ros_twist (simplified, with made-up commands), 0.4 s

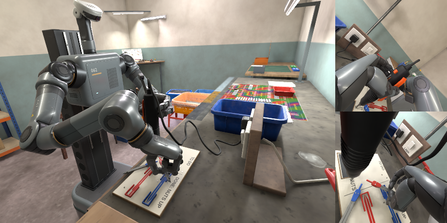R 635 -327 32, -1 -1 -100, 84 54 -2, 0, tips 18 34 108, 24 53 110, 6 45 63, -13 39 58. L 551 -246 183, 14 -99 -4, -99 -14 -2, 40, tips 17 -17 124, 26 -74 125, 6 -74 125, -13 -38 59. Base. Camera 816 -664 370, -42 83 -37, 90 43 -5

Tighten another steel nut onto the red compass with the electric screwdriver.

right_twist: {linear: {x: 0.000, y: 0.000, z: 0.000}, angular: {x: 0.00, y: 0.00, z: 0.00}}
right_gripper: {position: 0.001}
right_thumb: {thumb_x: 0.000, thumb_y: 0.000, thumb_z: 0.000}
right_index: {index_x: 0.000, index_y: 0.000, index_z: 0.000}
right_middle: {middle_x: 0.000, middle_y: 0.000, middle_z: 0.000}
right_ring: {ring_x: 0.000, ring_y: 0.000, ring_z: 0.000}
left_twist: {linear: {x: 0.000, y: 0.000, z: 0.000}, angular: {x: 0.00, y: 0.00, z: 0.00}}
left_gripper: {position: 0.025}
left_thumb: {thumb_x: 0.000, thumb_y: 0.000, thumb_z: 0.000}
left_index: {index_x: 0.000, index_y: 0.000, index_z: 0.000}
left_middle: {middle_x: 0.000, middle_y: 0.000, middle_z: 0.000}
left_ring: {ring_x: 0.000, ring_y: 0.000, ring_z: 0.000}
cmd_vel: {linear: {x: 0.000, y: 0.000}, angular: {z: 0.000}}
